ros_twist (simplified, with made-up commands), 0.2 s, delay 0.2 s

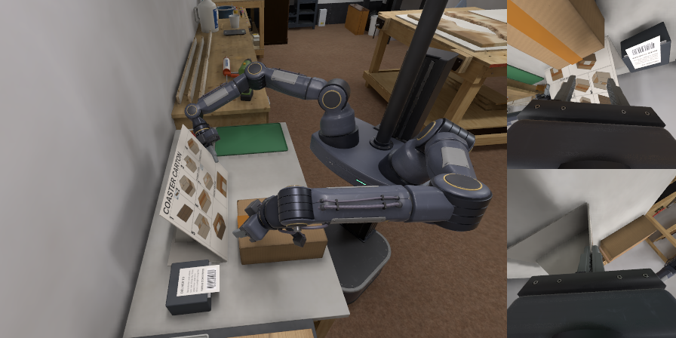R 521 -409 912, 12 77 -62, -73 49 47, 3. L 655 -8 1019, 16 -60 -79, 96 27 0, 59. Base. Camera 873 329 1591, -44 -59 -68, -78 62 -3

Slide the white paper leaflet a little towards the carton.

right_twist: {linear: {x: 0.000, y: 0.000, z: 0.000}, angular: {x: 0.00, y: 0.00, z: 0.00}}
right_gripper: {position: 0.035}
left_twist: {linear: {x: 0.000, y: 0.000, z: 0.000}, angular: {x: 0.00, y: 0.00, z: 0.00}}
left_gripper: {position: 0.059}
cmd_vel: {linear: {x: 0.000, y: 0.000}, angular: {z: 0.00}}
